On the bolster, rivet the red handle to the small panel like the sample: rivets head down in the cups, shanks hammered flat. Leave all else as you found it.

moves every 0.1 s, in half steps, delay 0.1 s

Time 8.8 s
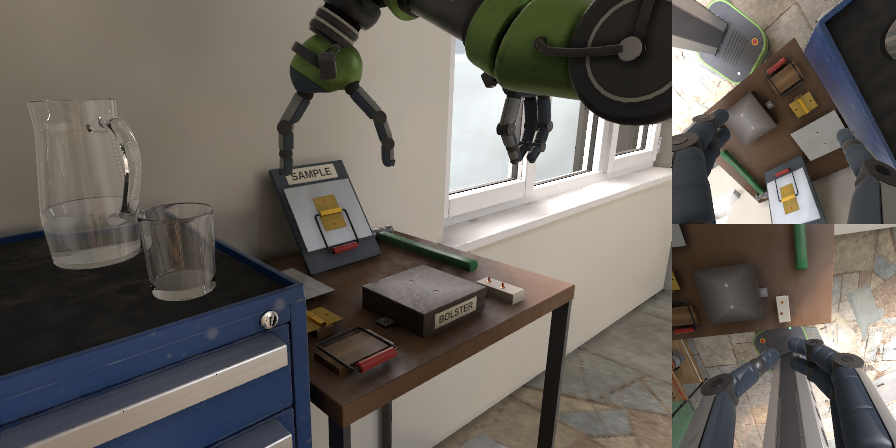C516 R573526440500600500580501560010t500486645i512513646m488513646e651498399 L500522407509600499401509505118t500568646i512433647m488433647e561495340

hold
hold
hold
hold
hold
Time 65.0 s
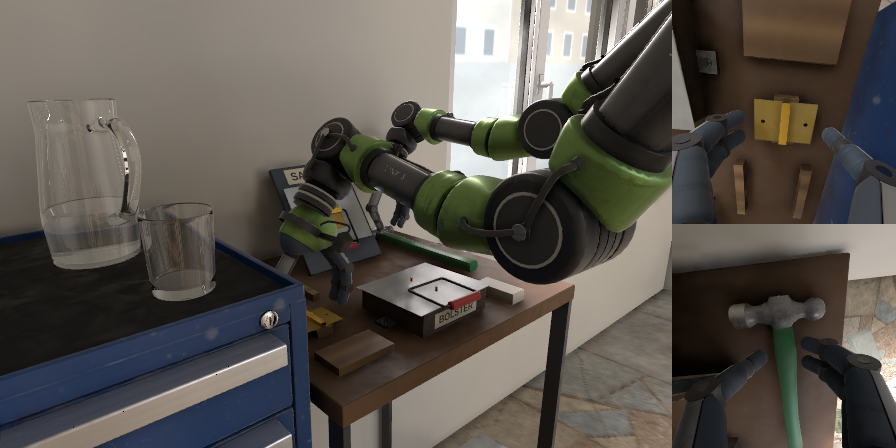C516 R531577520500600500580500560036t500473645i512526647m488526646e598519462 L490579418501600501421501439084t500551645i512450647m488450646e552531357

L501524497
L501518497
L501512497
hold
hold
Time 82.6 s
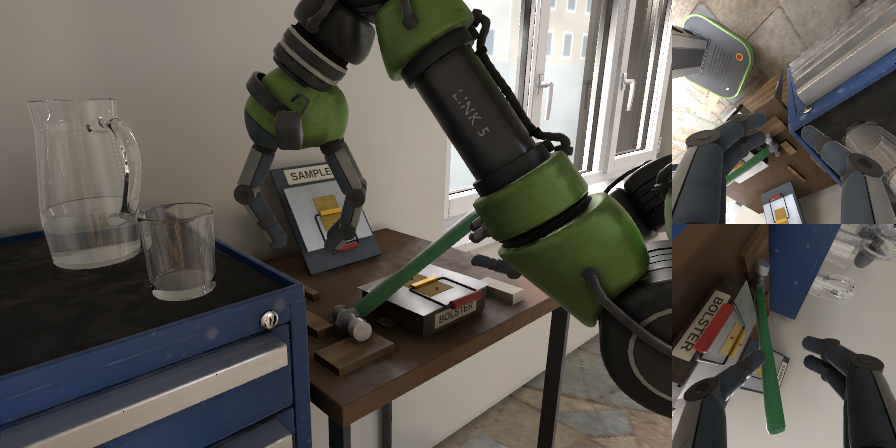C516 R551557414404515523476413457039t500472646i512528646m488528646e678532432 L492533361502599511401501511037t500528645i512473647m488473647e560541326

R429496469543456446500t500499500i500499500m500499500
R427494474538454444500i500502501
R426496478535452443500t500491503m500505502
R426498483530452442500
R424502488528450441500
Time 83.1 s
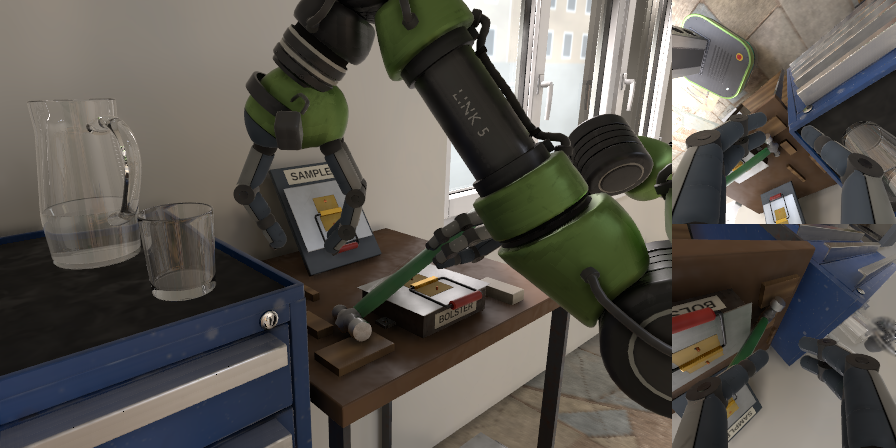C516 R535557407413549502467444424035t500474645i512525646m488526646e658541418 L492533361502599511401501511037t500528645i512473647m488473647e560541326

R422508493525450440500 L504498498
R419514498523450439500
R420518505520450438500
R422520510519450436500
R428520514517450437500
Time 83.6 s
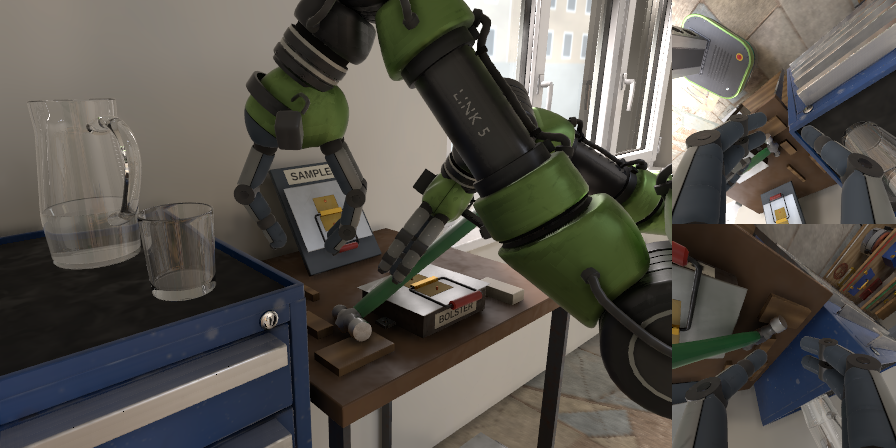C516 R519560406445583487480472406036t500473646i512526647m488526647e624543409 L492533361502599511401501511037t500528645i512473647m488473647e561541326

R432520519515452436500
R443518523514454434500
R451516529512454435500
R465514530510456433500
R478514531508456434500
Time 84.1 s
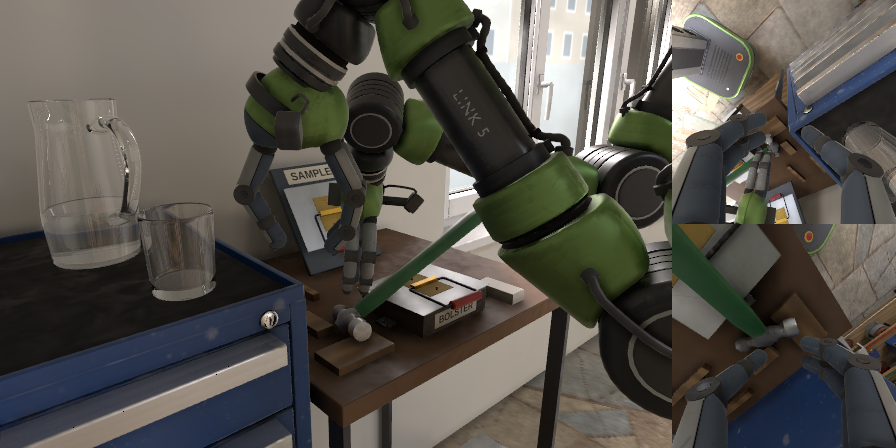C516 R505566410496599486505486401037t500473646i512526647m488526647e591532407 L492533361502599511401501511037t500528645i512473647m488473647e561541326

R491514532508458436500
R504514531506462439500
R517518526504468451500
R525522518502478462500
R522518511502486480500
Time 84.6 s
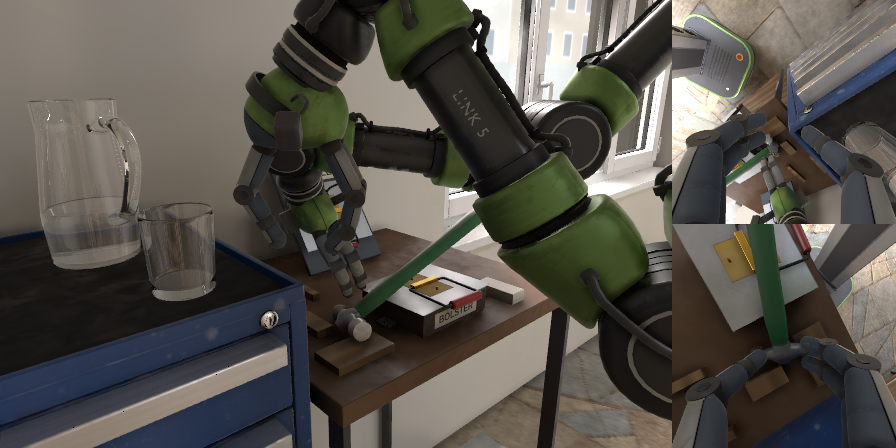C516 R504569416544590497528483405037t500473646i512526647m488526647e571517407 L492533360502599511401501511037t500528645i512473647m488473647e561541326

hold
hold
R503500501500500500500
R503500501
hold
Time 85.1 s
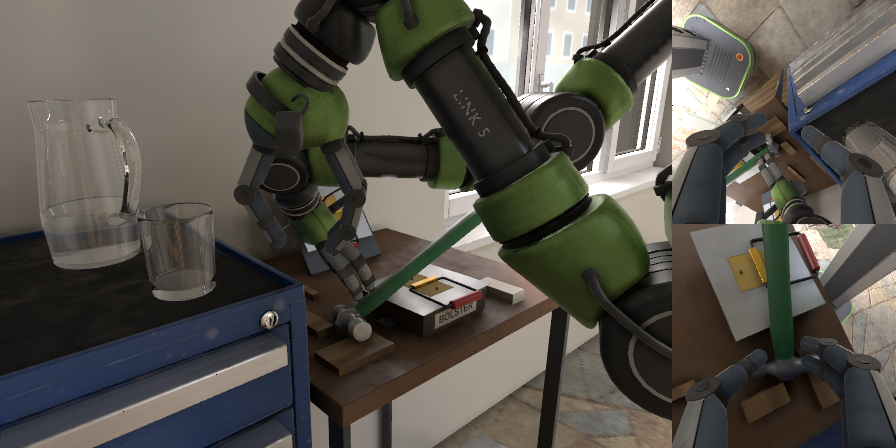C516 R506571418552585501532481407037t500473646i512526647m488526647e569515407 L492533360502599511401501511037t500528645i512473647m488473647e561541326

hold
hold
hold
R505498502
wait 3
R509508501
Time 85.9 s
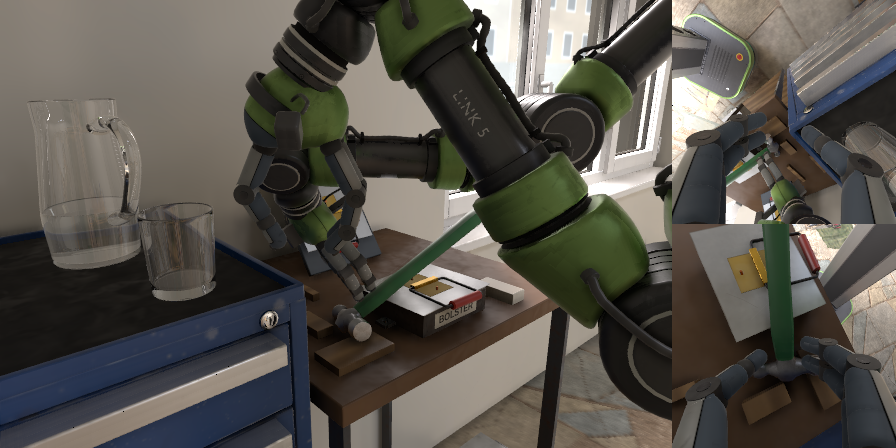C516 R507571418552585500532481407037t500473646i512526647m488526647e570516407 L492533361502599511401501511037t500528645i512473647m488473647e561541326

R513518501503500501500
R520528502
R522530502
R520526501
R517522500
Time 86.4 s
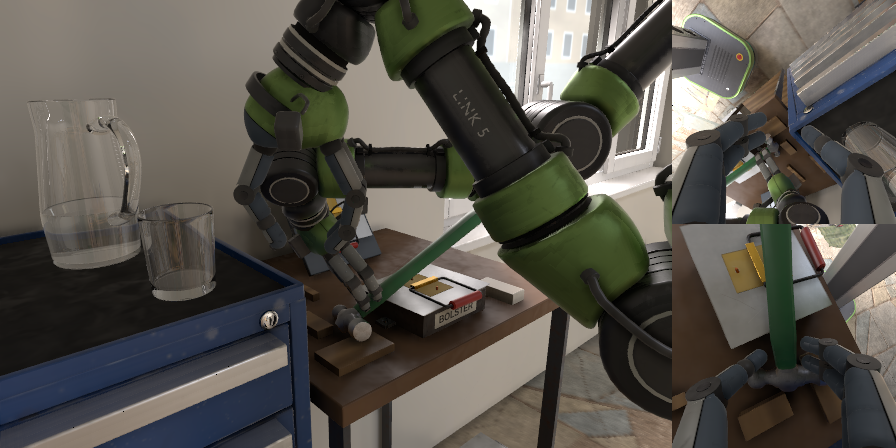C516 R509576418552585501532482407037t500473646i512526647m488526647e572518407 L492533360502599511401501511037t500528645i512473647m488473647e561541326

R511514500
R509510501
hold
hold
hold
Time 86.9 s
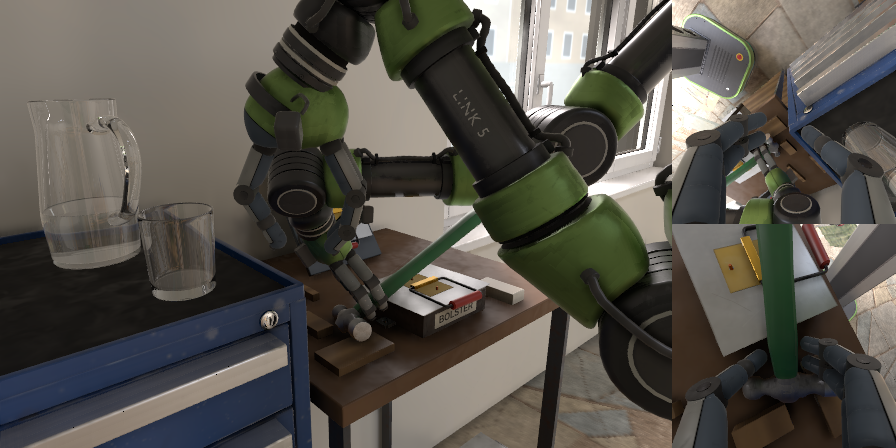C516 R511579418552585501532482407037t500473646i512526647m488526647e574520407 L492533361502599511401501511037t500528645i512473647m488473647e561541326

Rt500509500i500492500m500492500
Rt500504499i500497500m500497500
Rt500514495i500489497m500489497
Rt500505500i500495500m500495500
Rt500499501i500500501
Rt500506499i500495499m500496499
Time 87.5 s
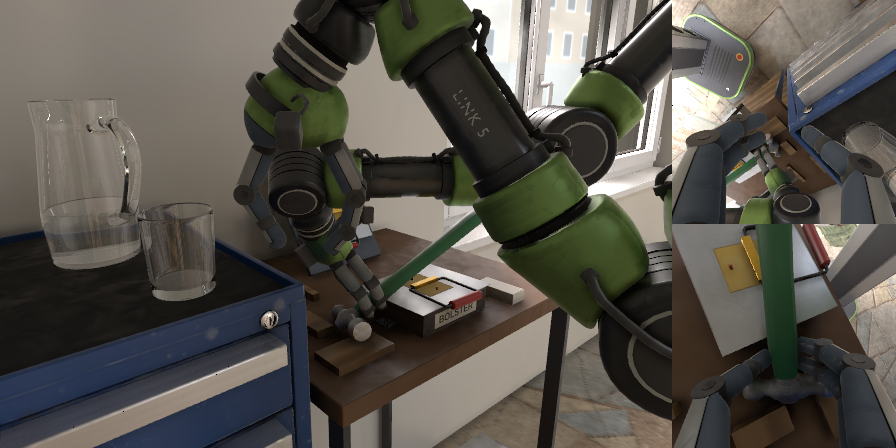C516 R511579418552585501532482407024t500479645i512521647m488520646e574520407 L492533361502599511401501511037t500528645i512473647m488473647e561541326

Rt500519492i500485494m500486495
Rt500530484i500476489m500478490
Rt500529484i500476490m500478490
Rt500530484i500475490m500476490
Rt500529485
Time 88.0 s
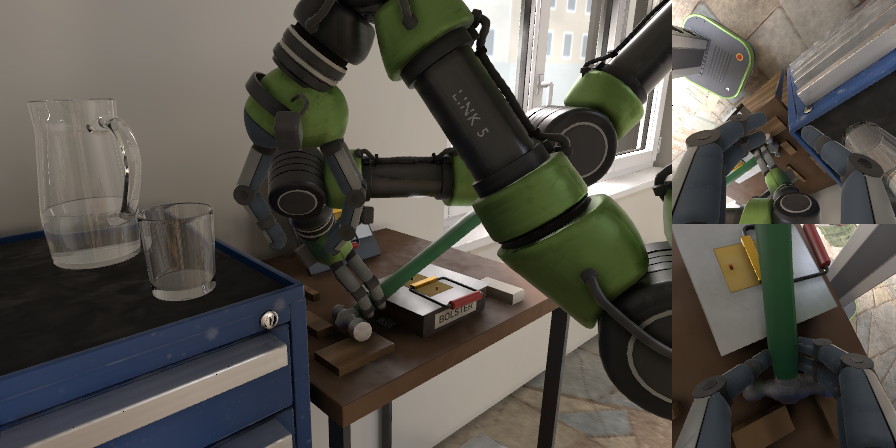C516 R511579418552585501532482407021t500481644i512520646m488519646e574520407 L492533361502599511401501511037t500528645i512473647m488473647e561541326

hold
hold
hold
hold
hold
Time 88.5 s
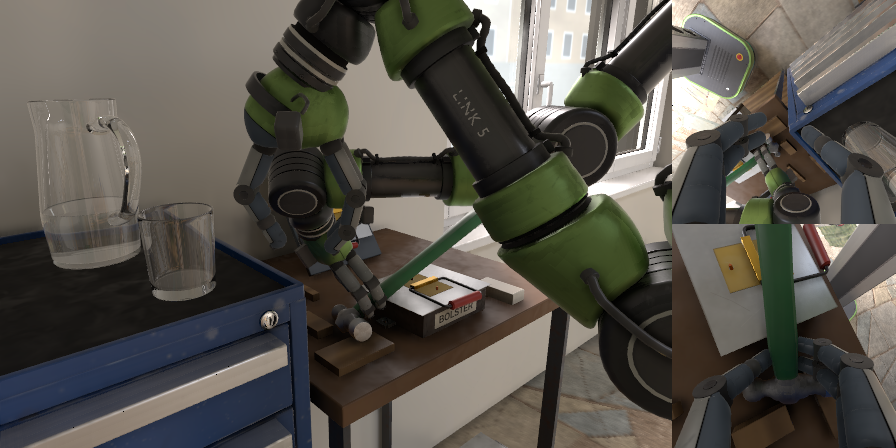C516 R511579418552585501532482407021t500481644i512520646m488519646e574520407 L492533361502599511401501511037t500528645i512473647m488473647e561541326

R502496499
hold
hold
R493476499502498506500
R483458496503494514500
R472442494509488527500
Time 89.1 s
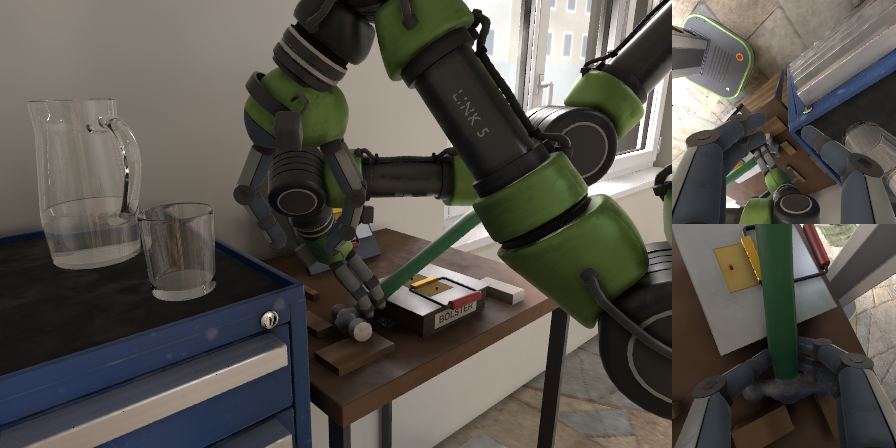C516 R511578418551586501532482407021t500482644i512520646m488519646e574520407 L492533361502599511401501511037t500528645i512473647m488473647e561541326

R468438491511482539500
R472438490516480545500
R483444490519480546500
R493452492521480547500
R503458492523482547500
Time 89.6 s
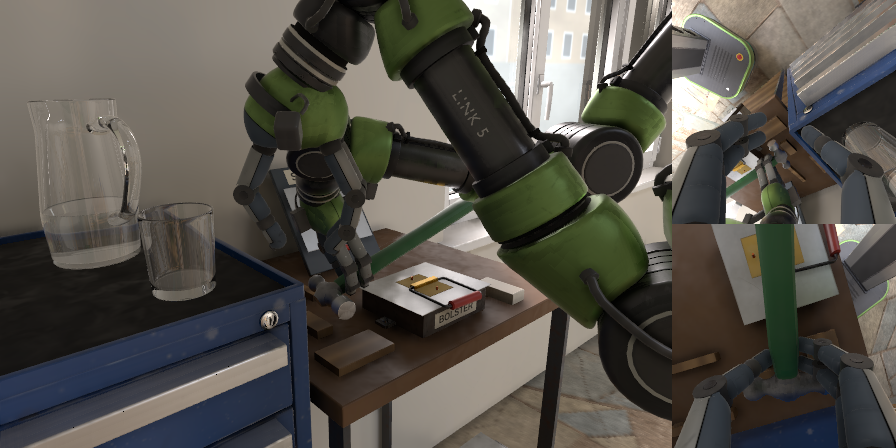C516 R504567417527595515545501411021t500482644i512520646m488519646e582526404 L492533360502599511401501511037t500528645i512473647m488473647e561541326

R515462494525484546500
R524464496527486545500
R536466503529488544500
R544468508530490546500
R551472514531492545500
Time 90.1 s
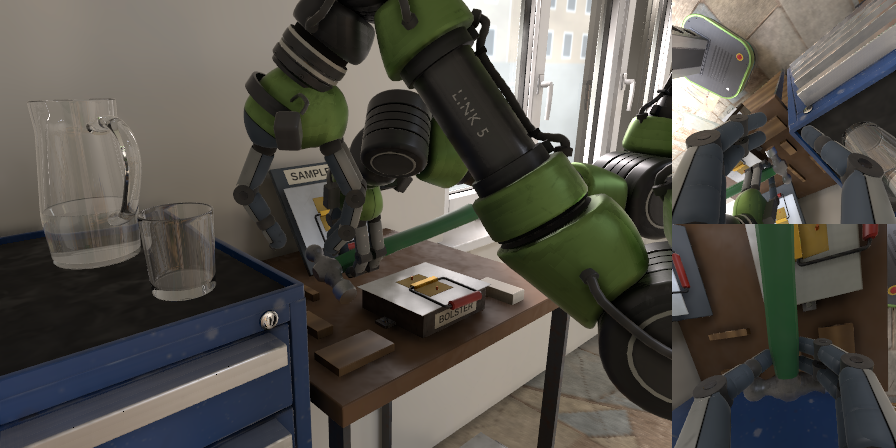C516 R506560416491593534549534420021t500482644i512520646m488519647e601536402 L492533361502599511401501511037t500528645i512473647m488473647e561541326

R558474520533492545500
R563478526534494542500t500527486m500474488
R567480531536494541500 L504498505
R567482537537494539500 L513498527498504501500
R568484539539492538500 L526496554498508501500
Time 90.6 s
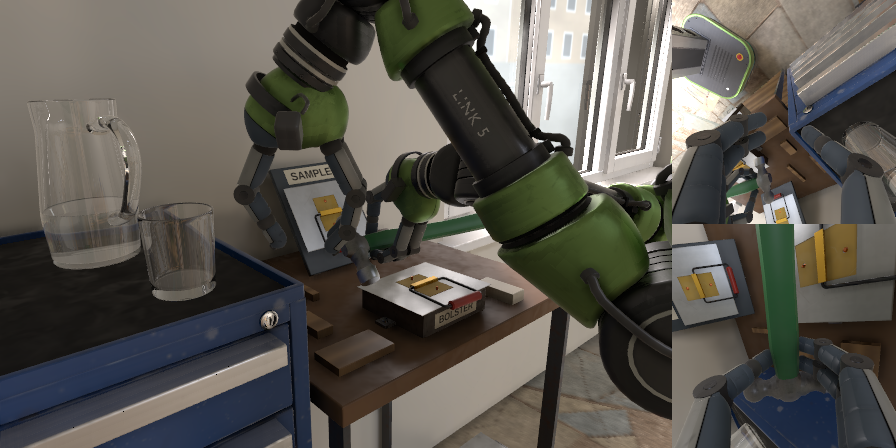C516 R517554421461574554537567435021t500482644i512521647m488520647e625543407 L492533361502599511401501511037t500528645i512473647m488473647e561541326

R566486540541492537500t500527487i500473489 L541496591498514501500
R566490540541490537500 L554496616498516501500
R563494539540486535500 L563496634498518501500
R562500535541482533500 L570496640498520501500
R561508529541478531500 L575494642498522501500
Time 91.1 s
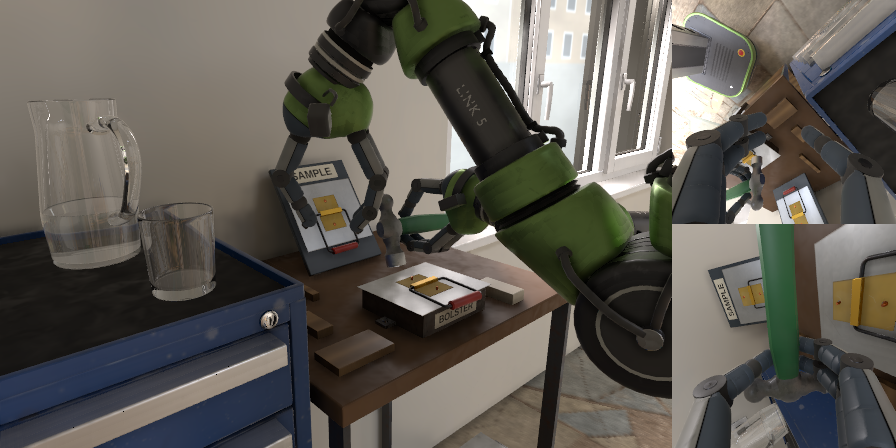C516 R530551430440542568519590461021t500482643i512521647m488520647e648543415 L501533380503600509402501520037t500528645i512473647m488473647e561541333

R559516523542476528500 L580496638499522503500
R559530517540472525500 L587496635499524503500
R556542510537468522500 L592496631497526503500
R545550503528472515500 L595498628496528502500
R532548498517478510500 L597498627498528501500
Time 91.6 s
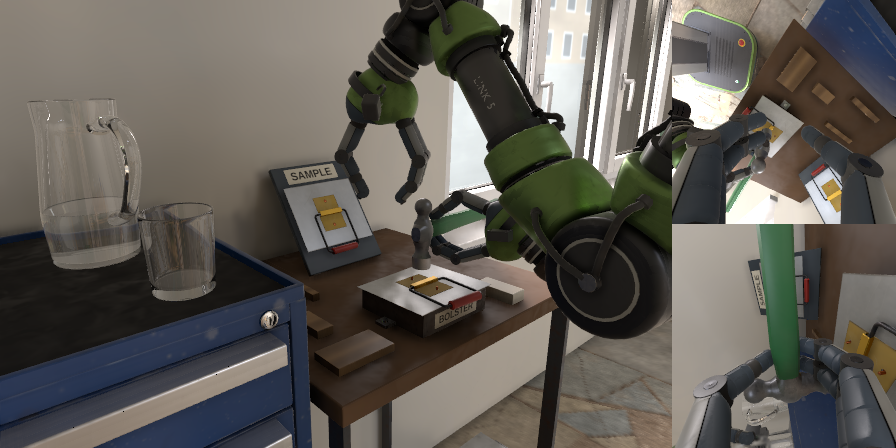C516 R542556436422508562504600492021t500483643i512521647m488520647e665539418 L518532410502600506407500536037t500528645i512473647m488473647e562538346

R516532498509488505500 L598500624498528501500
L601502621498526501500
L604508617498520501500
L609516613
R501498497t500525488i500472488 L608532607
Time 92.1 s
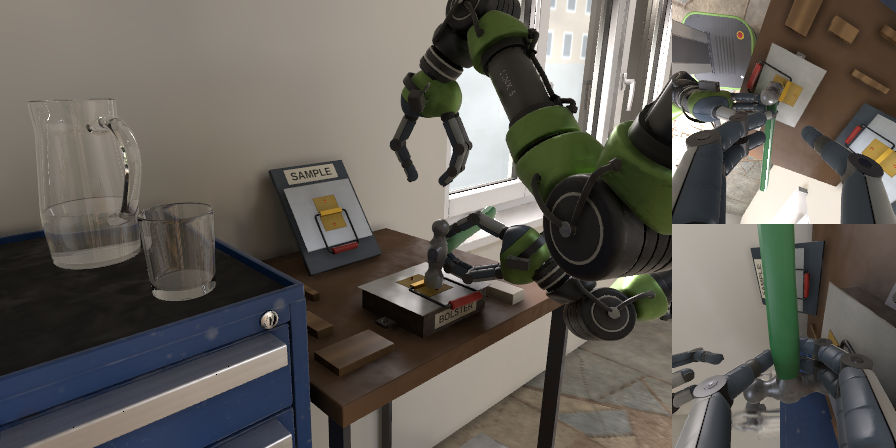C516 R546562436416500555500600500021t500483643i512521647m488520647e667538416 L539533437502600502416500553037t500528645i512473647m488473647e568532361

L602550597
L578582570
L549606541
L521610515
L507592501
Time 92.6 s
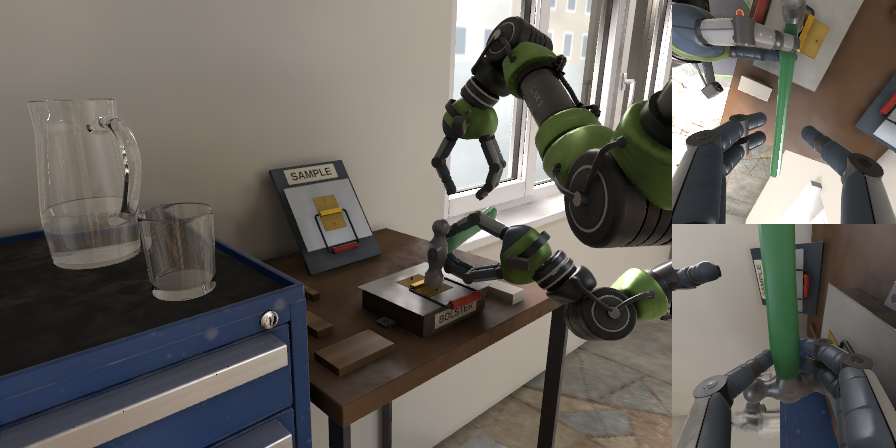C516 R546562436416500555500600500021t500483643i512521647m488520647e667538416 L558546456502600502417500555037t500528645i512473647m488473647e576529368

L501556497
hold
hold
hold
hold
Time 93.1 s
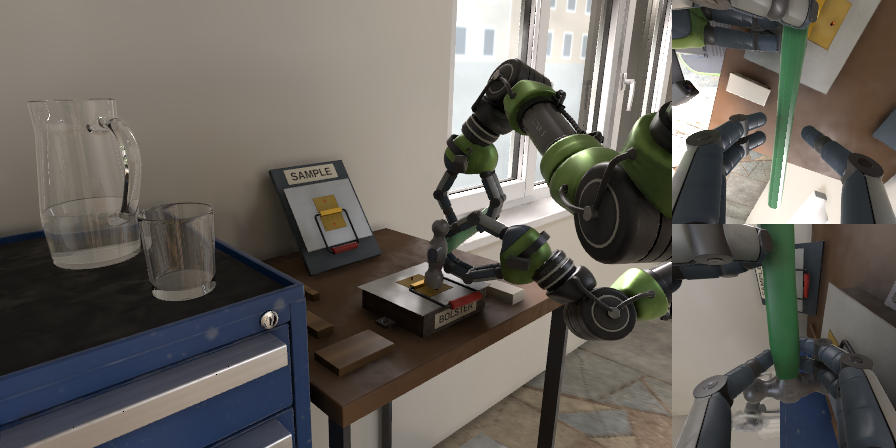C516 R546562436416500555500600500021t500483643i512521647m488520647e667538416 L559558457502600502416500555037t500528645i512473647m488473647e576531364

hold
hold
R498498496
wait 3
L501506497
L501512497t500496500i500504500m500504500
L501512497t500488500i500512500m500512500
